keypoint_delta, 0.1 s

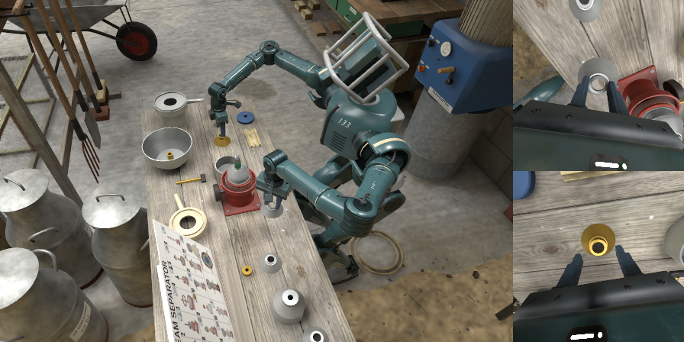R -155 1061 1231, 0 100 0, 36 0 -93, 60. L 63 979 747, -1 100 0, -89 -1 45, 32. Base. Camera 1854, 1 74 68, 100 -1 0

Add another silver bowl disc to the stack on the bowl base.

R500500500 L466461530509500496491499504 B500500500
